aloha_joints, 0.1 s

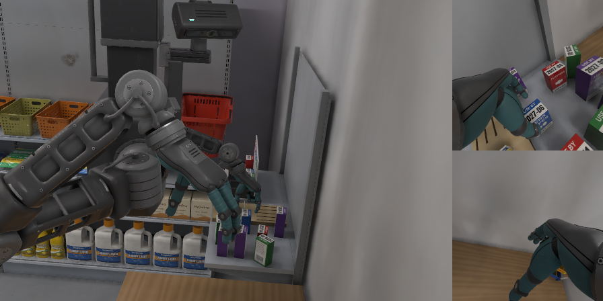R joints 94 136 -36 134 110 -99 32, 174 -491 564, 1 0 -100, 87 -49 1, 96, tips 15 -12 123, 21 106 124, 4 106 125, -13 107 122. L joints -42 63 17 118 75 -41 -8, 375 369 99, -8 -20 -98, -93 36 0, 38, tips 15 -10 125, 15 -83 125, 6 -43 74, -10 -40 66. Torso joints 475. Base. Camera 152 -1132 953, 8 92 -38, 100 -6 7
[-0.725, 1.093, 0.290, 2.067, 1.317, -0.718, -0.135, 0.40, 0.015, -0.010, 0.125, 0.015, -0.083, 0.125, 0.006, -0.043, 0.074, -0.010, -0.040, 0.066, 1.637, 2.375, -0.634, 2.331, 1.915, -1.727, 0.556, 1.00, 0.015, -0.012, 0.123, 0.021, 0.106, 0.124, 0.004, 0.106, 0.125, -0.013, 0.107, 0.122, 0.475, 0.000, 0.000, 0.000]

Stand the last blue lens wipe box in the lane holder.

[-0.732, 0.948, 0.308, 2.166, 0.944, -0.771, 0.277, 0.40, 0.015, -0.010, 0.125, 0.015, -0.083, 0.125, 0.006, -0.043, 0.074, -0.010, -0.040, 0.065, 1.636, 2.374, -0.633, 2.331, 1.915, -1.727, 0.556, 1.00, 0.015, -0.012, 0.123, 0.021, 0.106, 0.124, 0.004, 0.106, 0.125, -0.013, 0.107, 0.122, 0.475, 0.000, 0.000, 0.000]
